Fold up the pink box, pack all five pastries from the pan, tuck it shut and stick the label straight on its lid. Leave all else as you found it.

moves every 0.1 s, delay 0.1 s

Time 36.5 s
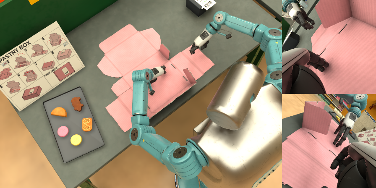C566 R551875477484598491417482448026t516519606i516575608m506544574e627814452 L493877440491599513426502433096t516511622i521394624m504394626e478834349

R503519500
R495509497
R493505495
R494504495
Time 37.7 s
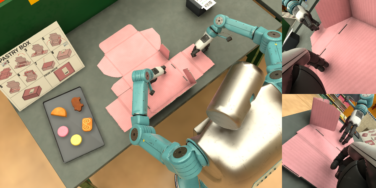C566 R552879476485598491417483447028t516516608i516575608m506544574e627816451 L493877440491599513426502433096t516512622i521394624m504394625e478834349

R494486496
R492483494t501504498
R490481492 Lm501503501
R487481490
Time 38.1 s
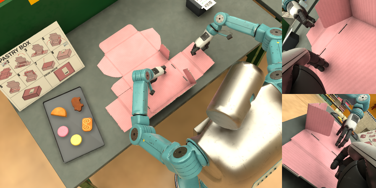C566 R551872475485598491417483447027t517517607i516575608m506544574e629813452 L493877440491599512426501433096t516512622i521394624m504394624e477834349

R485482488 Li501500500m501503502
R483484486
R481488485t500503499
R481497485
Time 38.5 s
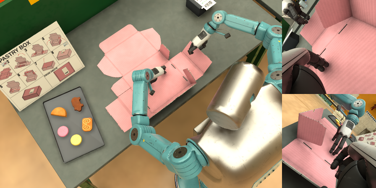C566 R545863471485599491417483447025t517519606i516575608m506544574e629810453 L493877440491599513426502433096t516511622i521394624m504394625e477834349

R481505485
R480510484
R478513482t499499501e488504500
R481515484t499497502 Lm501503501
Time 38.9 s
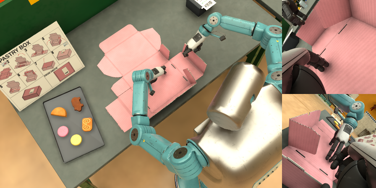C566 R538861465485598491417483447021t517524604i516575608m506544574e626810454 L493877440491599513426502433096t515511622i522394624m504394625e478834349

R485515488t499493503
R492512494t499490503 Lm502503501
R497501499
R510501508t500497501
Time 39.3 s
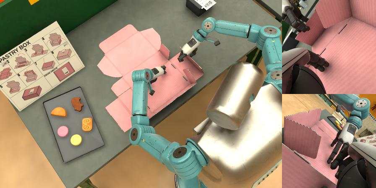C566 R533865461486599491417483447027t516518606i516575608m506544574e622812454 L493877440491599513426502433096t516511622i522394624m504394625e477834349

R521503518
R531506527
R534505530t500501500 L500511497
R526490523t500502500 L500500494
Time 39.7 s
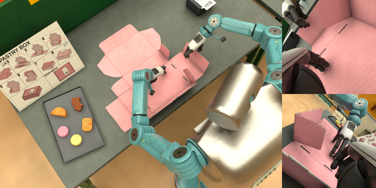C566 R543867469485598490417482447029t516516607i516575608m506544574e627812453 L493877440491599513426502433096t516511622i522394624m504394625e477834349

R513472512501500500500t500502499 L500488491
R497465500504500500500t500502499e507482504 L499476491t502498501m501502501
R485468491506500500500e501483505 L499470492t498503501m499499500
R476473485507500500500 L499470492t497504500m499498499
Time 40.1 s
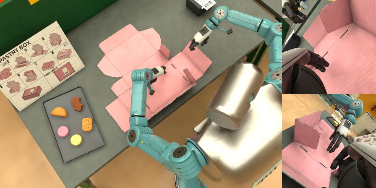C566 R547856473485599494417484446027t516518606i516575608m506544574e632807454 L493871437491599511426501432096t519507623i522394624m506396626e475834347

R474478484508500500500 L499473493t497503500m499498499
R483487489 L500483496t498502499
R494496495
L500500500
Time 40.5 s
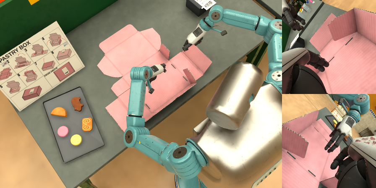C566 R538848468485599502417489445026t516518606i516575608m506544574e629803456 L493861434491599511426501432096t515512623i522394624m505394625e472831346

L500500500
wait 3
L500501501
hold
hold
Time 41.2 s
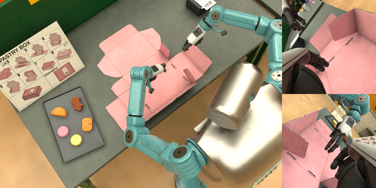C566 R539848468485599502417488445026t516518606i516575608m506544574e629803456 L493862434491599511426501432096t515512623i522394624m505394625e472831346

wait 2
Rt500500501i500501501
Rt501497506i500506508m500500507
Rt504488515i501516516m499509529
Rt501478516i504525515m498536546
Rt498475510i504520508m498559541
Rt498482503i502509501m499553521
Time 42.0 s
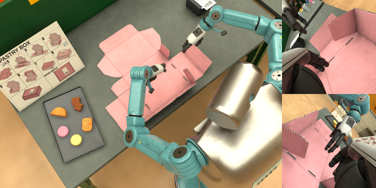C566 R539848468485599502417488445051t519507621i517593624m505552604e629803456 L493862434491599511426501432096t515512623i522394624m505394625e472831347

Rt499491500i502504499m500526504
Rt499496499m500511499
hold
Li499500500
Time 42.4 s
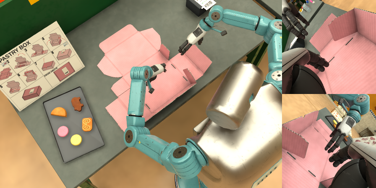C566 R539848468485599502417488445096t516489623i520605624m504602625e629803456 L493862434491599511426501432096t515512623i522394624m505394625e472831347

Li498500500m499509500
Li496500500m500535493
Li495500500m501555471
Lm502549454
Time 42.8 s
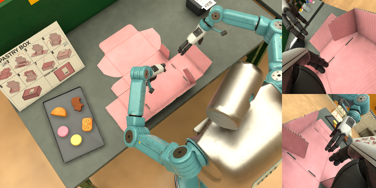C566 R539848468485599502417488445096t515488623i521605624m504606625e629803456 L493862434491599511426501432091t515512623i519394624m504418622e472831347

hold
Li499501500m501508480
Lm500502493
Lm500501495
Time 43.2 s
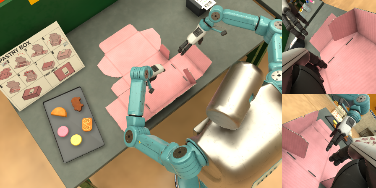C566 R539848468485599502417488445096t515488623i521605624m504606625e629803456 L493862434491599511426501432072t515512623i516394624m506456580e472831347

hold
L496495493500499499500t500489502i500511502
L488485479500498498500t500484501i500516500m500500499
R491500495501501500500 L482478466500497497500t500483497i500516496
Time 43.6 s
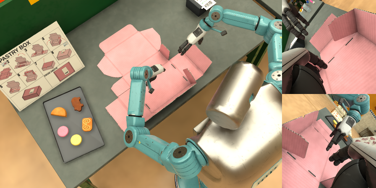C566 R539848468485599502417488445096t515488623i521605624m504606625e629803456 L492860432492599511427502432063t515507624i515401625m506457575e470831343

R474501485502501499500 L482478459500497496500t500487491i500512489
R461503476503501498500 L486484455500498496500t501487484i501512484
R456504473504500497500 L492493452499498497500t501491486i501510487
R456503472504500498500e460498501 L498500450499498498500t500496492i500503493
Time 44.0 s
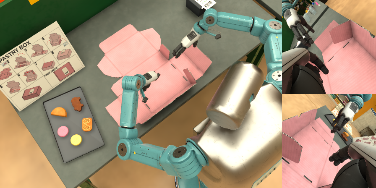C566 R527849461487599505416492446096t515488623i521605624m504606625e618804457 L485852415496599512430506429033t516487613i516421611m506457574e462832327

R456504473503501498500 L502504449499498498500t499499498i499498500
R458510474503501498500 L503505449500498498500t500496499i500502499m500500499
R462520476503501499500 L502505449500498498500t500499499i500502500m500499500
R470530479502501499500 L502505450499499498500t500499500i500501500m500500499
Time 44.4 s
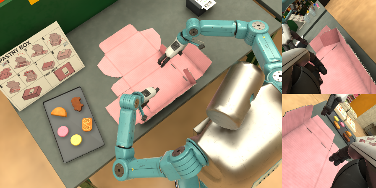C566 R511852452491599509416497446096t515488623i521605624m504606625e605804456 L485853396498599512432507427030t516484608i516422608m506457574e461833310

R478540484 L503506450499499498500t500499499i500501500m500500501
R484545488 L501511454
R488543490e486518488 L498523462499499499500
R492535492e489514491 L494535473500499499500
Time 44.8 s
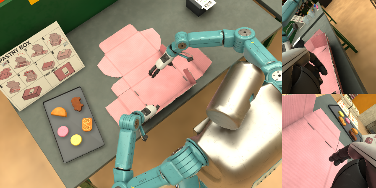C566 R500867445492599511415499447096t515488623i521605624m504606625e594812451 L485856376499599511434508425026t516482607i516425608m506456575e461827286

R496524497 L490543483
R499516499 L490538491
R500512501 L495521497499500500500
R501514501
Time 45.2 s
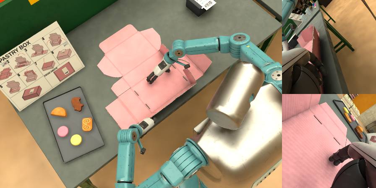C566 R498877443491599511415498447096t515487623i521605624m504606625e590816448 L482871367500599511435509425026t516481606i516425607m506456575e465825275

Ri500501500 L499501501
Rt500503501
Rt500504501m499503501
hold
Rt500505502m499504502
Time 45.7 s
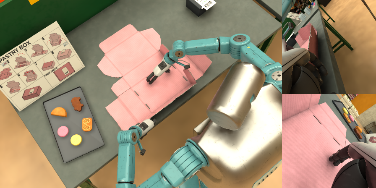C566 R497877443490599511415497447096t515485622i521605624m504604624e590817448 L482873367500599511435508425026t516481606i516425607m506456575e465826275

Rt500506502
Rt500506502i501501500 L498500502
R502514501t500506502m499505501
Rt500507502 L498501502
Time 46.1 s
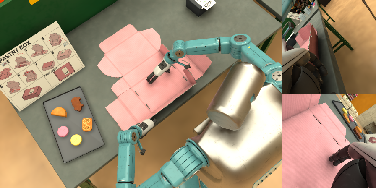C566 R497877443489599511415497447096t515486622i521606624m505605626e591817448 L482873367500599511435508425026t516481606i516425607m506456575e465826275

Ri499500500
Ri499500500
Rt500507502m498505500
Rm498506500 L497501502
Rt500508502 L488510506500502500500
Rm499505499 L477519512500503500500
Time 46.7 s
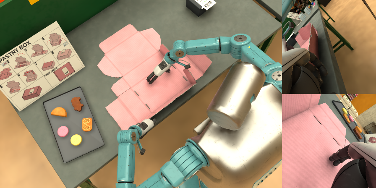C566 R498877443489599511415497447096t515486622i521606624m504606626e591817448 L481873367500599511435508425026t516481606i516425607m506456575e465826275

Rt500508502m499505499 L471517522500504500500
Rt500509502 L472509531500505500500m500500499
L478502537499505500500
L485499539499505501500
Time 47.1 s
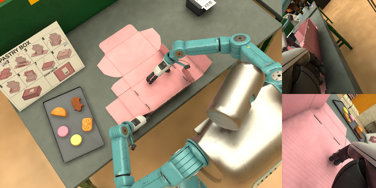C566 R497877443490599511415498447096t515486622i521606624m503608625e590817448 L472879376501599511430509429026t516481606i516425607m506456575e464832286

Rt500508502m500502501 L496498541500505501500i500499500
Rt499507501i500499500m500501501 L506497543500506501500
L516498539499507501500
Rm500500501 L523498534499508501500
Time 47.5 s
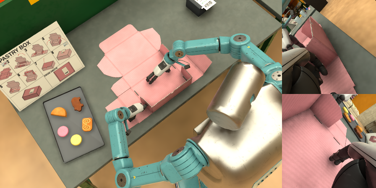C566 R498877443491599511415498447096t515486622i521606624m503609625e590816448 L471878394501599510423507436026t516481606i516425608m506456574e464837310

Rt499506501i501499501m500499501 L528499525499509500500
L530500517500509500500
Rm501498501 L529501508500508501500
Rm501497501 L527501502500508501500
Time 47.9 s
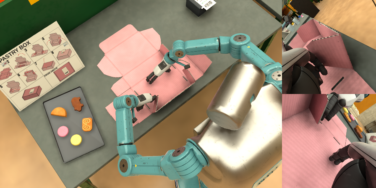C566 R498877443491599511415498447096t516486622i521606624m504609625e590816448 L483877403501600509416506446026t516481606i516425607m506456574e466838319

L521501498499507500500
Ri500499500m500496501 L515501497499505499500
Rt498507501m500496502 L508501498
L503501500500501500500
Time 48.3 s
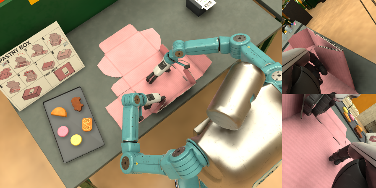C566 R497877443491599511415498447096t516486622i522605624m504609625e590816448 L492877402502600509411506454026t516481606i516425607m506456574e468839320

Rm501495502 L500501501
hold
Rm501494502 L499501501
Ri500498500 L498500501
Ri499497500m501493502 L491497503500498500500
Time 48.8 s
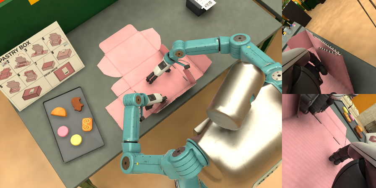C566 R497877443490599511415498447096t515486622i521605624m504609625e590817448 L492877402502600509411505454026t516481606i516425607m506456574e468839320

Ri499496501 L480493505500495499500
Ri499493503 L469487502500492499500
Ri500492503m501492502 L462481497501490499500
Ri500493502 L458478500502489499500
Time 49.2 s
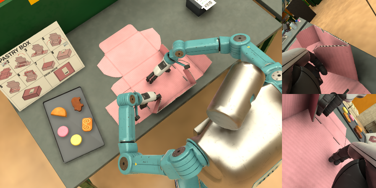C566 R497877443490599511415497447096t515486622i521602625m504608625e590817448 L483873403502600509415506447026t516481606i516424607m506456574e466837320

L457479508503489498500
R503515501500499498500m501493501 L457484516504488497500
L457490520505486497500
L458499523506485498500
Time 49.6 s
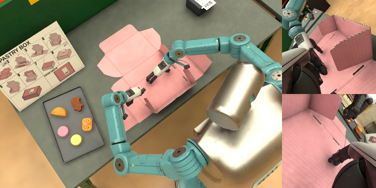C566 R497877443490599511415497447096t515486622i521601626m504606626e590817448 L465864407503599515426512434026t516481606i516424607m506456574e461833319

L459508525507485499500
L461516526506486500500
L463520526506486501500
L470528522505488501500
